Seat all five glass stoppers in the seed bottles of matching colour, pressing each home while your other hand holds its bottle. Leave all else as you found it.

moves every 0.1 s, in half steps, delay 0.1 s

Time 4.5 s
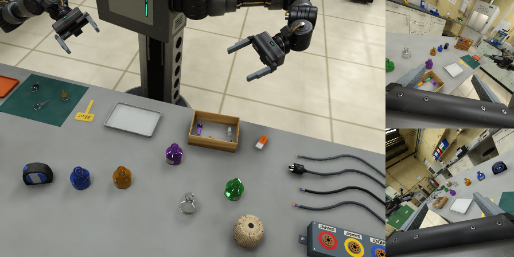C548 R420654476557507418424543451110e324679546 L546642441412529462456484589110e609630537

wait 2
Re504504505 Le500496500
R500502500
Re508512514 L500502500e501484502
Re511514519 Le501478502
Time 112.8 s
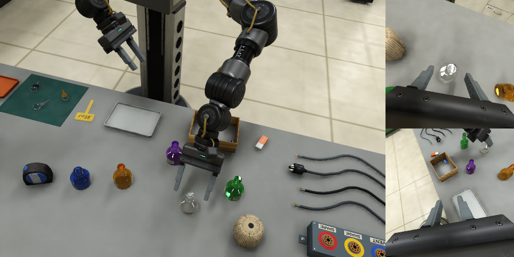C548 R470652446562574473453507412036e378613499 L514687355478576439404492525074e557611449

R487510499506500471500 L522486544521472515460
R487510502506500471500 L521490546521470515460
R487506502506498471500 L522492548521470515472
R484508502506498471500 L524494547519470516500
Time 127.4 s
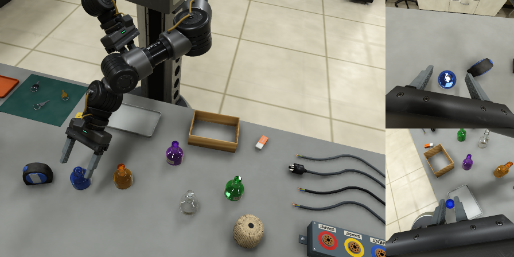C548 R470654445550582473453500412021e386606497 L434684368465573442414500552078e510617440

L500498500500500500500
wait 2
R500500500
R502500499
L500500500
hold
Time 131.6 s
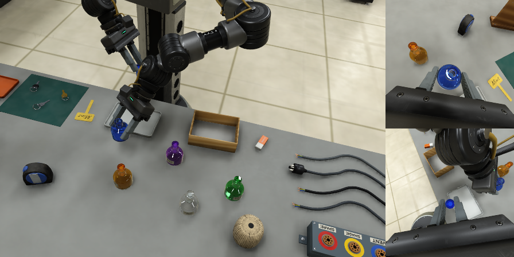C548 R471654445550582473453500412021e386606497 L459681403449576459438501579054e553612447

L563488590501524502500
L564488592500524503500
L564490592500526503500
L563488593500526503500
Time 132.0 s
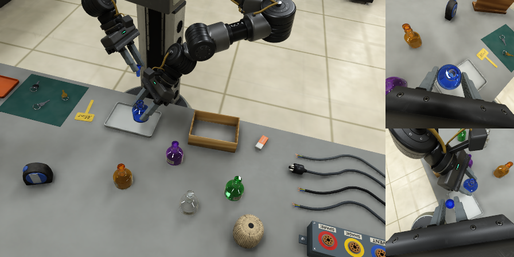C548 R471654445550582473453500412021e386606497 L473679422442575469453500588054e572612458

L559488595500526503500
L543488597500524503500
L521488591500522503500
L475490550501514502500e493492490
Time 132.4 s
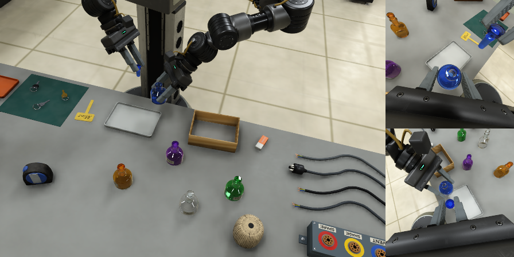C548 R471654445550582473453500412021e386606497 L485676442436574479469500595054e588612473

L435496510500508500500
L432500488
L455502488
L479498495
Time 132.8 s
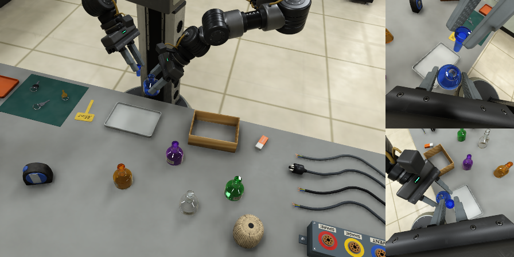C548 R470655445550582473452500412021e386606497 L475675447434574484476500597054e582611467

L493496500
hold
hold
hold
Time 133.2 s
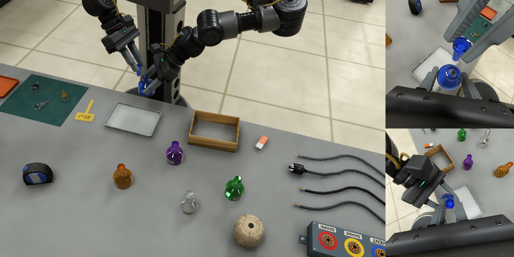C548 R471654445550582473453500412021e386606497 L473675447434573483476500597054e579611464

hold
hold
R511498505
R522500506
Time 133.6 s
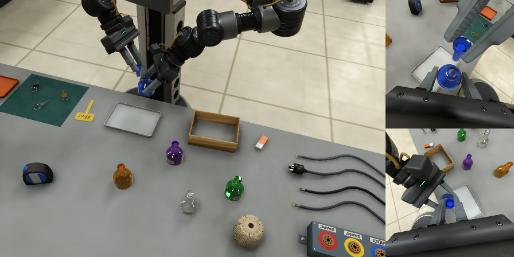C548 R471654445550582473453500412021e386606497 L473675447434573484476500597054e579611464

R527502507
R525506507
R514508505
R505510504
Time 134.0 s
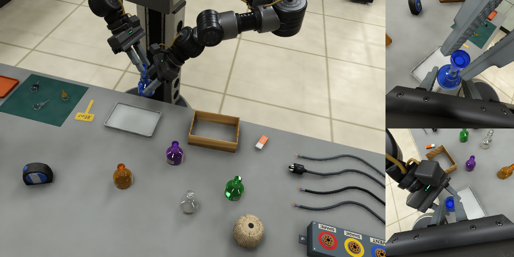C548 R476655446550582473452500412021e390606497 L473675446434573484476500597054e579611464

R500512503
R498514501
hold
hold
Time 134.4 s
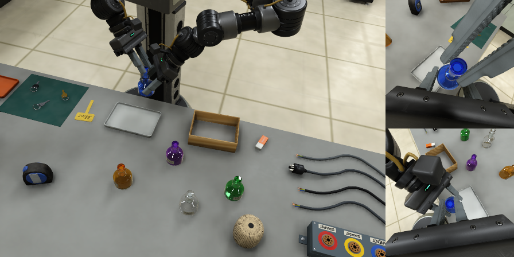C548 R476658446550582473453500412021e390608497 L473675446434573484476500597054e579611464

hold
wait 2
R500510500
R500518500
R500520500
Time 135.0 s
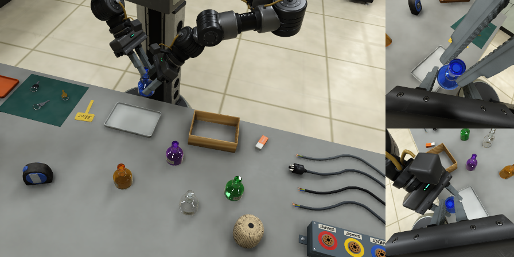C548 R476659446550582473453500412021e390609497 L473675447434573484476500597054e579611464

R498516501500500500510
R498510501500500500507
hold
hold
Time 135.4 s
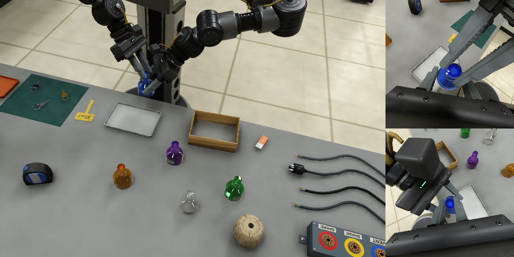C548 R476662446551582473453500412023e390611497 L473675446434574484476500597054e579611464

hold
hold
R501490502
R503482500
R504478499
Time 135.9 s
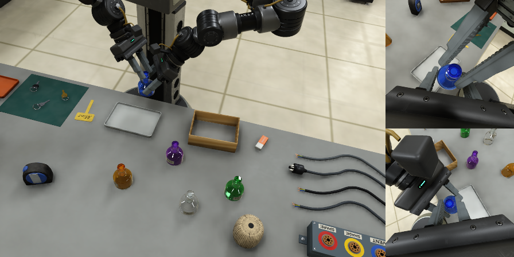C548 R476662446550582473453500412028e390611497 L473675446434573484476500597054e579611464

R503482500
R503488500
hold
R500498500
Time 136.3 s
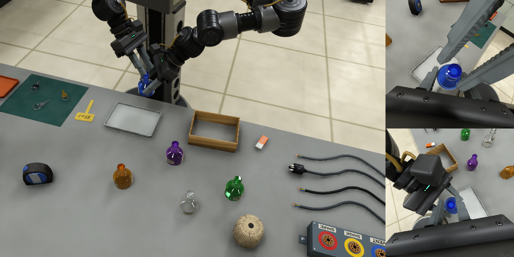C548 R477658446550582473453500412028e391608497 L473675446434573484476500597054e579611464

R498498501500500500472
hold
hold
hold
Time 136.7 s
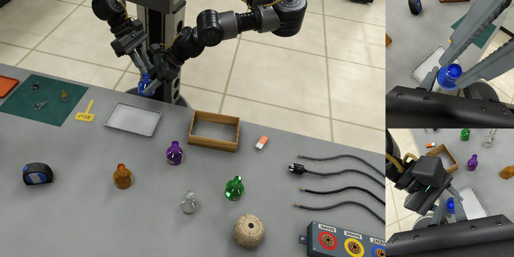C548 R477658446550582473453500412012e391608497 L473675446434573484476500597054e579611464

hold
R500500500
R500502500
R500508500
R500514500
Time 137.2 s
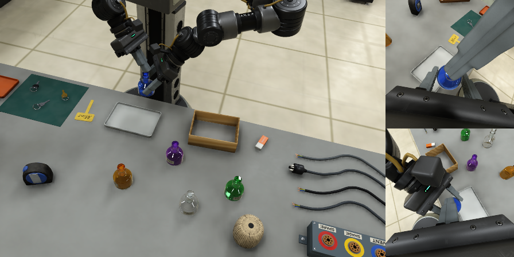C548 R477658446550582473453500412000e391608497 L473675446434573484476500597054e579611464

hold
hold
R498504501
hold
hold
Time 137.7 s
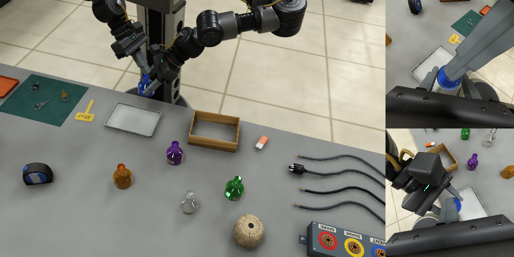C548 R477659446551582473453500412000e391609497 L473676446434574484476500597054e579611464

R498510501
R498516501
R498520501
R498522501
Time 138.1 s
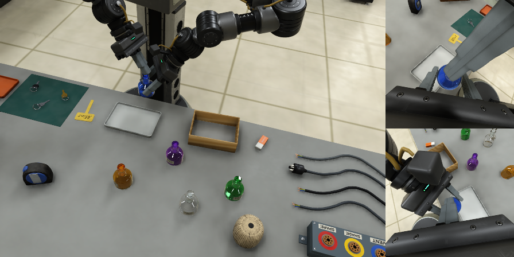C548 R477660446551582472453500412000e390610497 L473676446435574484476500597054e579611464

hold
hold
hold
R501504502
R501490502
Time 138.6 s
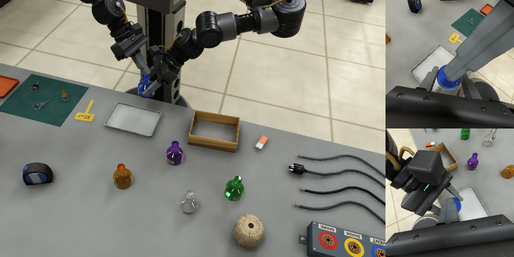C548 R477661446551581472453500412000e390610497 L472677446435574484476500597054e578611463

R500476503
R492464506500500500536 L503498500
R469456515 L495506489
R442458525 L483508470502498499500
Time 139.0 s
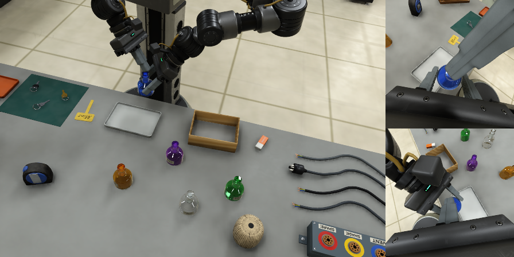C548 R476656446551582472453500412002e390607497 L472675446434573483476500597054e579611464

R424460531e420466516 L470510445502492499500
R417460536 L459510423502484496500
R421462535 L453512408502476496500
R432466529e432464525 L450512400500470497500e421496449
